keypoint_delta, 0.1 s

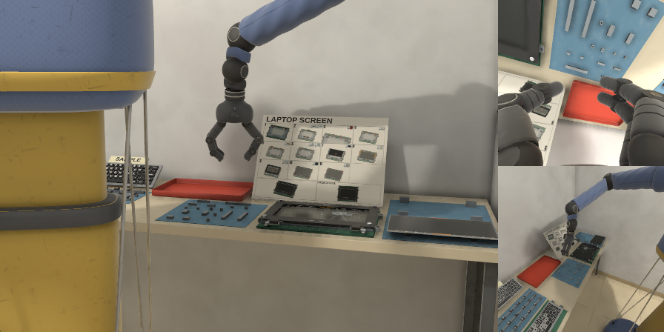R -46 290 1762, -2 99 16, -100 -3 3, 60, tips 0 -42 168, 15 41 169, -15 41 169. Base. Camera 442, 0 18 98, 100 0 0

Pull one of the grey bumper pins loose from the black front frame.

R526497483503502479504503492t500500500i500500500m500500500 B500500500
